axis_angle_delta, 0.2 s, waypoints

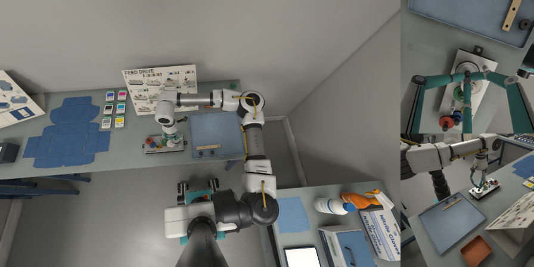R 447 99 896, 0 0 -100, -97 23 0, 10, tips 0 -12 199, 10 5 199, -10 6 199. Base. Camera 107 -10 1790, 36 -4 -93, -12 -99 0

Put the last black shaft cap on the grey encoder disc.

position: 0.0 0.0 0.0; rotation: 0.82 -0.57 0.07 0.1; gripper: 0.0; thumb: 0.0 0.7 -0.2; index: -1.0 -0.6 -0.4; middle: 1.1 -0.6 -0.4
base: 0.0 0.0 0.0
